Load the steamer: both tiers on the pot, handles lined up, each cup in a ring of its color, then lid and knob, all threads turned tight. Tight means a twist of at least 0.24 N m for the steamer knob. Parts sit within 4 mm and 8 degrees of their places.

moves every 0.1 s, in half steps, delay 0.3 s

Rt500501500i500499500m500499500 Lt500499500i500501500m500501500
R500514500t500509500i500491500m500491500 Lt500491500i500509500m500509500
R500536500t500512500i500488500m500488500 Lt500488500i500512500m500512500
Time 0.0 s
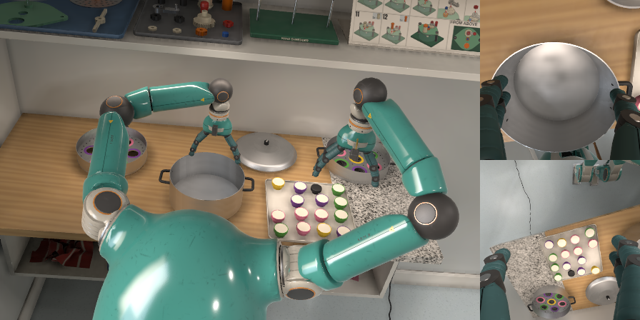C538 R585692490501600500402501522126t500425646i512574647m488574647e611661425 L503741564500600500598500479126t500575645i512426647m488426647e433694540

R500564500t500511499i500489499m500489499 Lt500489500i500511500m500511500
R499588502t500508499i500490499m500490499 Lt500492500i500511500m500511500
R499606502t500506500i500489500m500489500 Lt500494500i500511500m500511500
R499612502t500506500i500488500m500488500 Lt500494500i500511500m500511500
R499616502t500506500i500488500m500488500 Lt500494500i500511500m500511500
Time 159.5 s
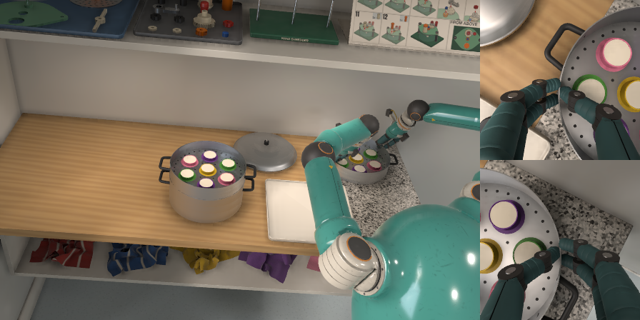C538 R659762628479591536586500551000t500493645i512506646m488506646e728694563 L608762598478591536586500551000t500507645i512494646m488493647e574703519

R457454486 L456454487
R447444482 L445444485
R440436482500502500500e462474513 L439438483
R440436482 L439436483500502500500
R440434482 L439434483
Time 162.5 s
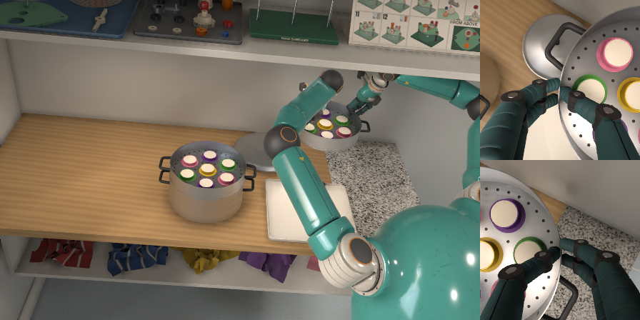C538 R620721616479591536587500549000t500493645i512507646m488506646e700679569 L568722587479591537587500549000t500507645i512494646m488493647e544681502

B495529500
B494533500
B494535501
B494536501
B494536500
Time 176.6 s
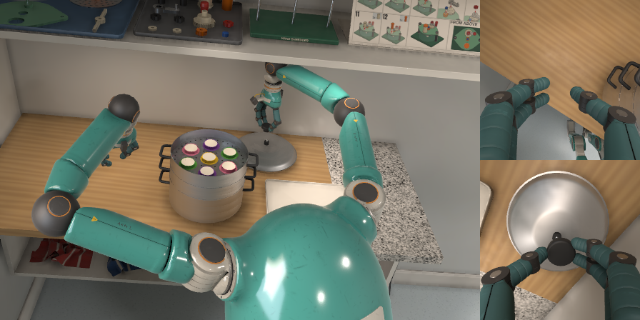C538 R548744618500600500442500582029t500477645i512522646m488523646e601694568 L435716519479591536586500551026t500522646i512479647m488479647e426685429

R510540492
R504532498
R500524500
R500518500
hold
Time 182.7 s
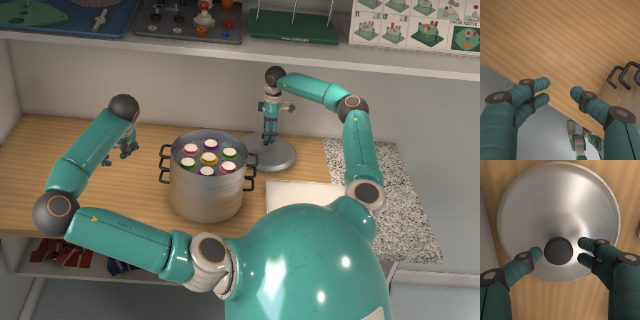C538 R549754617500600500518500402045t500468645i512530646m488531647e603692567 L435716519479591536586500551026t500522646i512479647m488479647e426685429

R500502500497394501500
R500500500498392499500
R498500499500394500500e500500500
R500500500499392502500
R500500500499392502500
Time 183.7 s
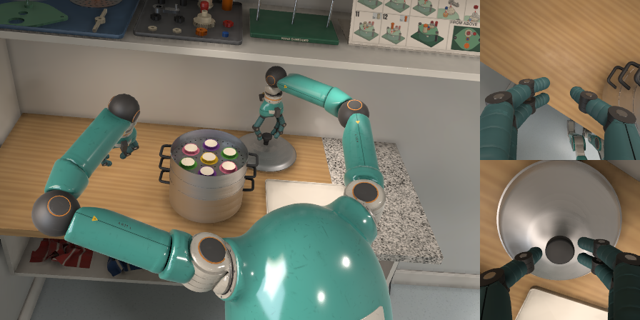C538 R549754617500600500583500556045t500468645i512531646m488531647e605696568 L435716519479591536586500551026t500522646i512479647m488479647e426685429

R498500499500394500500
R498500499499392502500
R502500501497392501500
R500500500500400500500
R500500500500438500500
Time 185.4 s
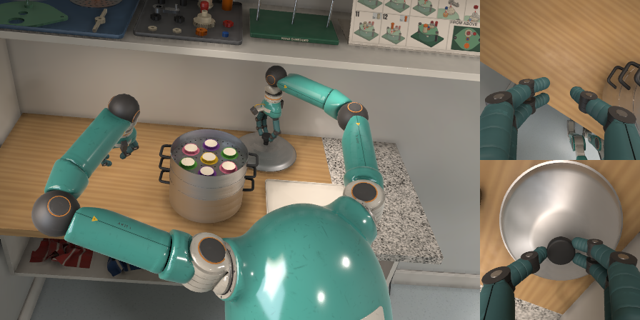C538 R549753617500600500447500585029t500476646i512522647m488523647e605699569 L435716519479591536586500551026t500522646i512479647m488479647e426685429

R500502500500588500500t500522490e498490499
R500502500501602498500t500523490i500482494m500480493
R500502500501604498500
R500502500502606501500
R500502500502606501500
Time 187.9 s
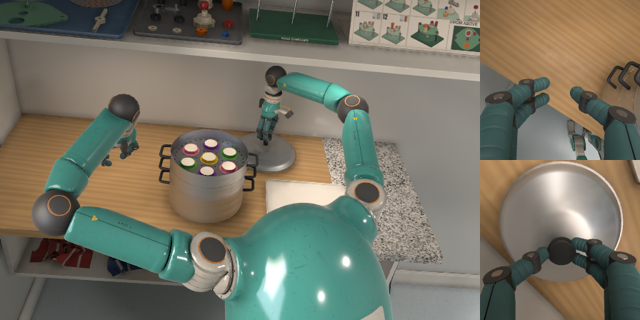C538 R549754617500600500441500419027t500478645i512522646m488522646e603691567 L435716519479591536586500551026t500522646i512479647m488479647e426684429

R500500500503606499500
R500500500500596500500
R500500500500562500500
hold
hold
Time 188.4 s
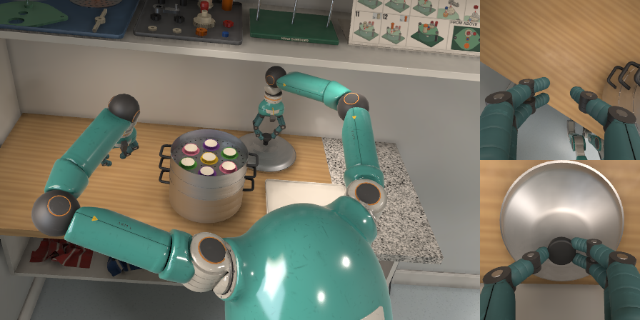C538 R549754617500600500400500504027t500478645i512522646m488522646e602688566 L435716519479591536586500551026t500522646i512479647m488479647e426684429

hold
R500500500500504500500t500512496i500490497m500490497
R500498500t500501500i500499500m500499500
R500498500500494500500t500499500i500501500m500501500
R500498500498476499500t500498500i500503500m500503500
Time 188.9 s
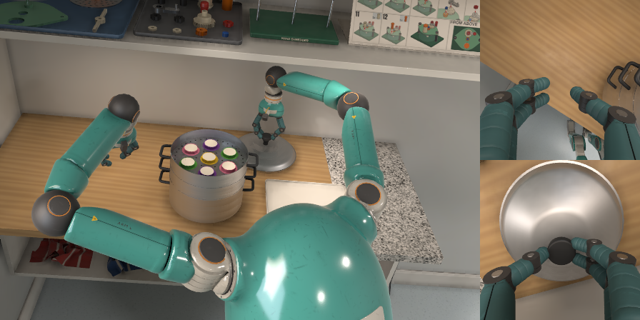C538 R549754617500600500405500531027t500478645i512522646m488522646e602688566 L435716519479591536586500551026t500522646i512479647m488479647e426684429

R500500500498442499500t500497500i500504500m500504500
R500500500500410500500t500493500i500507500m500507500
R500500500500396500500t500493500m500505500e502502501
R498500499500392500500
R498500499497392501500
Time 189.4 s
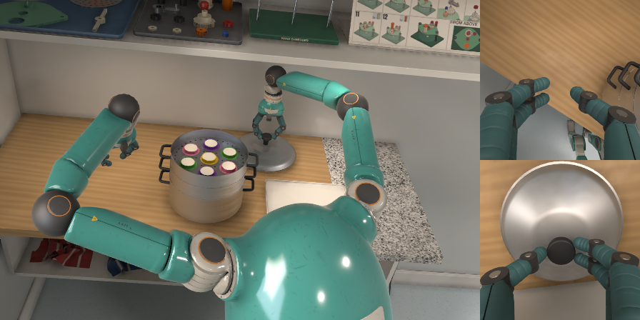C538 R549754617500600500400500503035t500474645i512526647m488526647e602689566 L435716519479591536586500551026t500522646i512479647m488479647e426684429

R500500500497392501500
R500502500500394500500
R500500500500394500500
R500500500498392499500
R500500500498392499500
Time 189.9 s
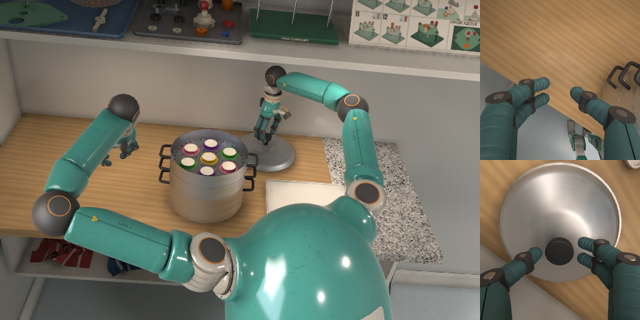C538 R549754617500600500443500418046t500468646i512531647m488530647e603690567 L435716519479591536586500551026t500522646i512479647m488479647e426685429

R500500500499392502500e502500501
R500500500499394502500
R500500500500394500500
R500502500498392499500
R500500500497394501500
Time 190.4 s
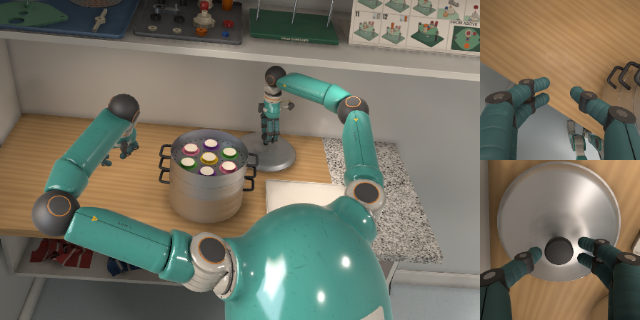C538 R549754617500600500537500407046t500468646i512531647m488531647e603692567 L435716519479591536586500551026t500522646i512479647m488479647e426685429

R500500500499392502500
R502500501500392500500
R500500500498392499500
R498500499497392501500
R500502500499392502500e504502501
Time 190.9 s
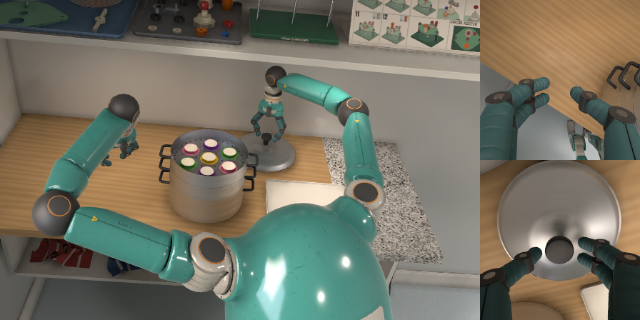C538 R549754617500600500598500480046t500468646i512531647m488531647e604695568 L435716519479591536586500551026t500522646i512479647m488479647e426685429

R500500500499394502500
R500500500500394500500
R500502500500392500500
R500500500499394502500
R500500500497392501500
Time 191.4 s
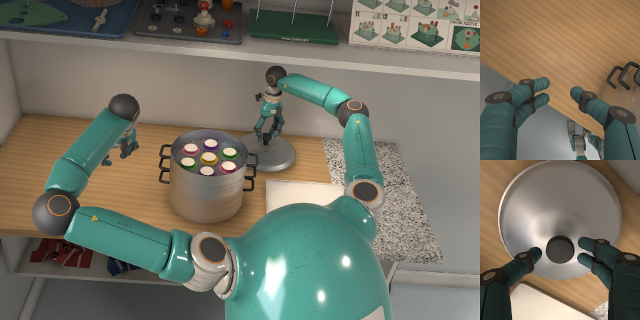C538 R549754617500600500570500572046t500468646i512531647m488531647e605696568 L435716519479591536586500551026t500522646i512479647m488479647e426684429

R500500500498392499500
R500500500500394500500e500496500
R500500500500402500500
R500498500500438500500
R500498500499476502500
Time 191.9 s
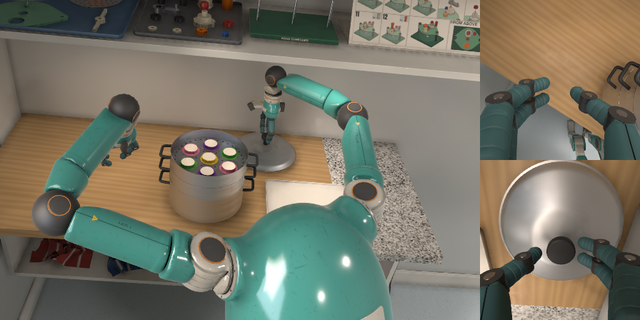C538 R549754617500600500478500598046t500468646i512531647m488531647e605698569 L435716519479591536586500551026t500522646i512479647m488479647e426684429

hold
R500502500500500500500
Rt500504500i500496500m500496500
R498500499500502500500t500512500i500488500m500488500
R500500500500506500500t500512500i500488500m500488500
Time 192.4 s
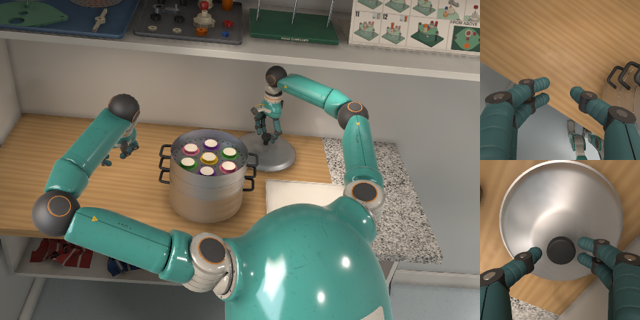C538 R549754617499600500444500583046t500468646i512531647m488531647e605698569 L435716519479591536586500551026t500522646i512479647m488479647e426685429

R500500500500510500500t500512500i500488500m500488500
R500500500500512500500t500503498i500498498m500497498
R500502500500518500500t500512494i500492496m500490495
R500502500500530500500t500521490i500485493m500483493
R500500500501560498500t500522490i500484494
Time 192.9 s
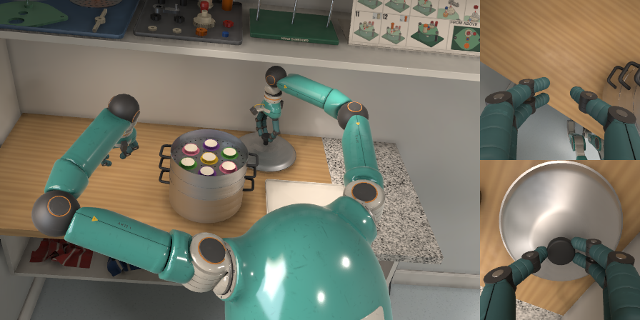C538 R549754617499600500448500585029t500476647i512522648m488523648e605698569 L435716519479591536586500551026t500522646i512479647m488479647e426685429

R500500500501588498500t500523491i500484495m500482494
R500500500500602500500t500522491
R500500500502606501500
R500500500503606499500i500483494
R500500500501604498500e498490499
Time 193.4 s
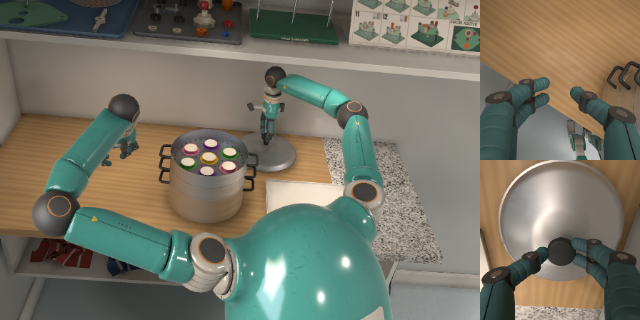C538 R549754617500600500498500600027t500478645i512521646m488523646e604698569 L435716519479591536586500551026t500522646i512479647m488479647e426685429

R500500500500606500500
R500500500500606500500
R500500500502606501500
R500500500503604499500
R500500500501606498500e495488497 Le500500500
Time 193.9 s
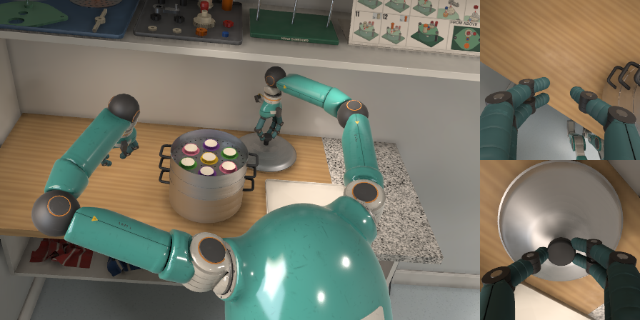C538 R549754617500600500582500558027t500478645i512522646m488523646e604696568 L435716519479591536586500551026t500522646i512479647m488479647e426685429

R500500500500606500500
R500500500502606501500
R500500500501604498500
R500500500501604498500
R499500502501606498500
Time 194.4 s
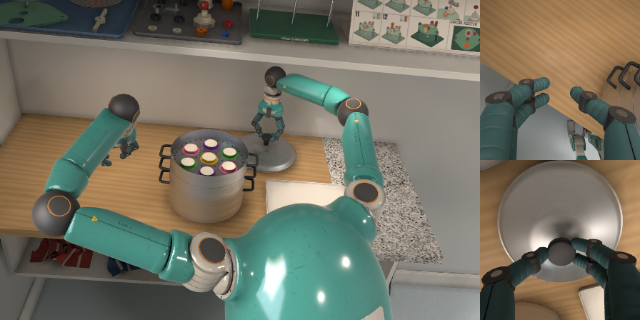C538 R549754617500600500594500465027t500478645i512522646m488523646e604695568 L435716519479591536586500551026t500522646i512479647m488479647e426685429

R499500502502606501500e495486497
R500500500502606501500
R500500500503606499500
R500500500501604498500
R500500500500606500500
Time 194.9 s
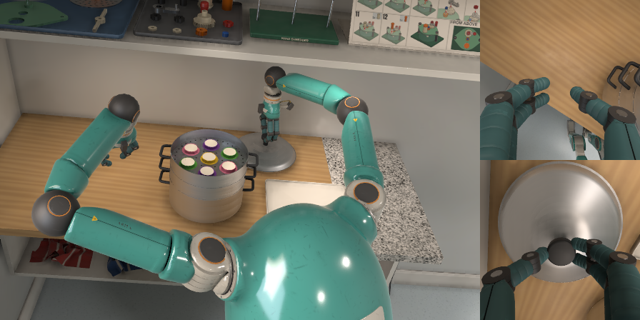C538 R549754618500600500524500403027t500478645i512522646m488523646e603693568 L435716519479591536586500551026t500522646i512479647m488479647e426685429

R500500500502606501500
R500500500503606499500
R500500500501606498500
R500500500500606500500
R500500500500606500500e496488495
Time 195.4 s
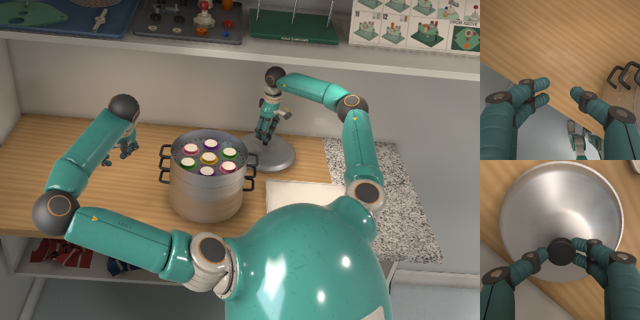C538 R549754617500600500433500426027t500478645i512522646m488523646e603691567 L435716519479591536586500551026t500522646i512479647m488479647e426684429

R500500500501604498500
R500500500501598498500
R502500501503562499500
R502500501500524500500
R500500500500504500500
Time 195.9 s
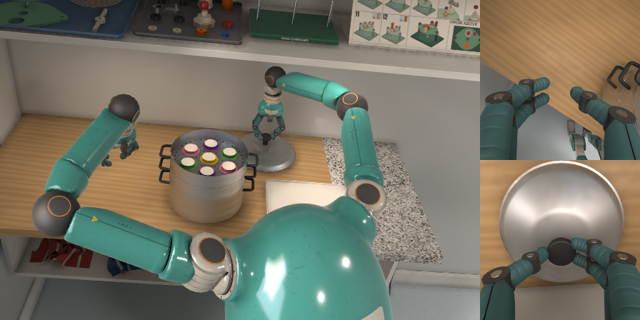C538 R549755617500600499401500513027t500478645i512521646m488523646e601689566 L435716519479591536586500551026t500522646i512479647m488479647e426685429

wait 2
R500500500
hold
R500498500500502500500t500511496i500491497m500490497
R500498500500504500500t500499500i500499500m500499500
R500498500498498499500t500499500i500501500m500501500
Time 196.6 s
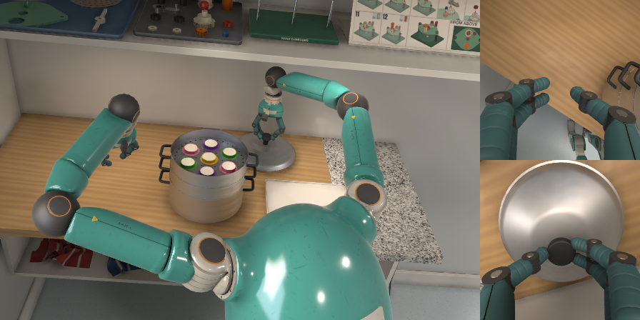C538 R549755617500600500405500531027t500478645i512521646m488523646e602688566 L435716519479591536586500551026t500522646i512479647m488479647e426685429

R500498500498488499500t500498500i500503500m500503500
R498498499500460500500t500498500i500504500m500504500
R500498500500424500500t500494500i500507500m500506500
R502500501498402499500t500493500
R500502500498396499500t500495500m500504500
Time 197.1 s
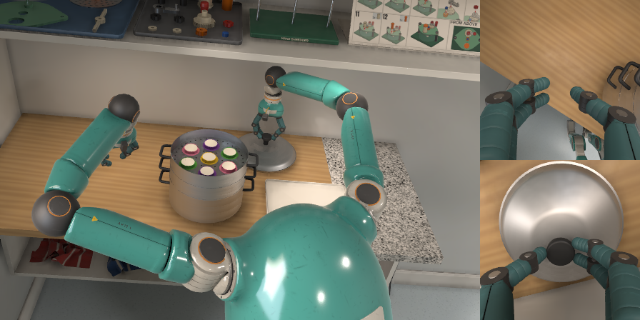C538 R549754617500600499403500525033t500474645i512524646m488525646e601688566 L435716519479591536586500551026t500522646i512479647m488479647e426685429

R498502499499392502500t500498500i500502500
R501502498499392502500e506504502
R502500501498392499500i500501500
R500498500498392499500
R498502499498392499500
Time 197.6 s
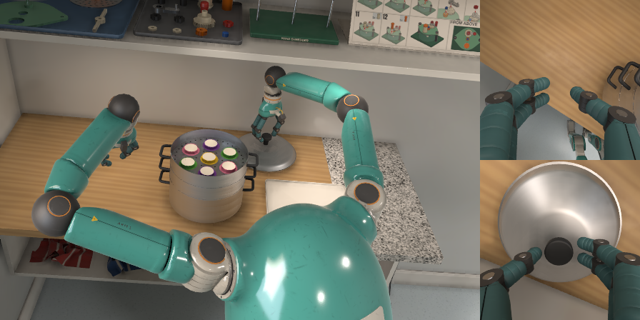C538 R549754617500600500421500439045t500468645i512530646m488531647e602691567 L435716519479591536586500551026t500522646i512479647m488479647e426685429

R500502500499394502500
R500500500499392502500
R500498500499392502500
R500500500498394499500e500504500
R500500500498394499500
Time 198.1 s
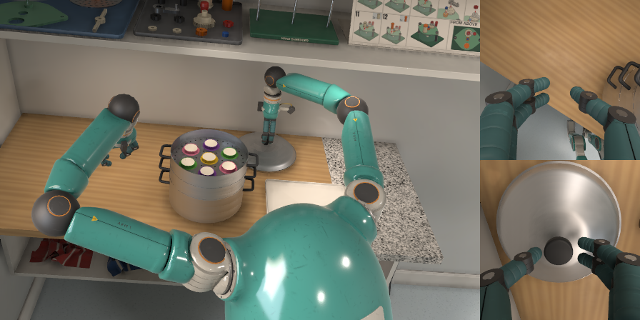C538 R549754617500600500508500400046t500468645i512531646m488531647e603693567 L435716519479591536586500551026t500522646i512479647m488479647e426685429

R500500500499392502500
R500500500499392502500
R500502500500394500500
R500500500498394499500e501502498
R500500500497392501500
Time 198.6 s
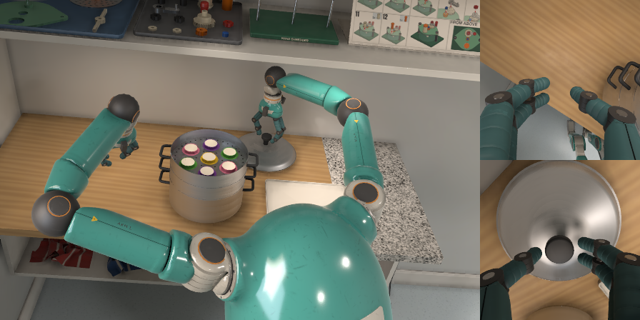C538 R549754617500600500588500453046t500468645i512531646m488531647e604694568 L435716519479591536586500551026t500522646i512479647m488479647e426685429

R500500500499392502500
R500502500500392500500
R500500500500392500500
R500500500497394501500
R500500500497392501500e500500500
